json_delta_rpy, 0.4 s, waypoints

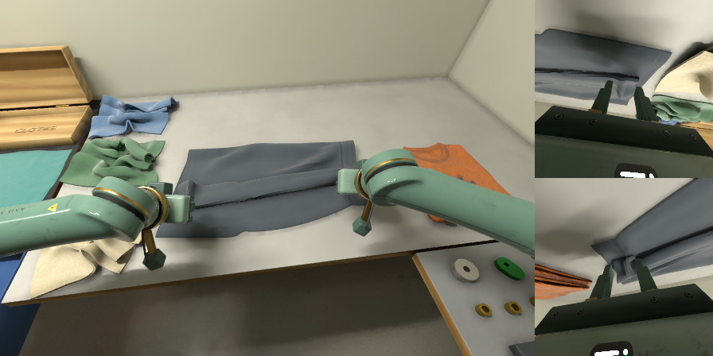R 565 -153 850, 60 1 -80, -3 100 -1, 38. L 465 226 856, 60 1 -80, -3 100 -1, 38. Base. Head 6 49. Camera 170 8 1306, 66 6 -75, 10 -100 0

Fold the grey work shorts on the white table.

{"right": {"position": {"x": -39.0, "y": -0.5, "z": 34.1}, "rotation": {"roll": -0.4, "pitch": 16.4, "yaw": 0.1}}, "left": {"position": {"x": -32.5, "y": -1.7, "z": 33.5}, "rotation": {"roll": -0.3, "pitch": 16.7, "yaw": 0.2}}, "base": {"forward": 0.2, "left": 0.0, "turn_left": 0.0}}
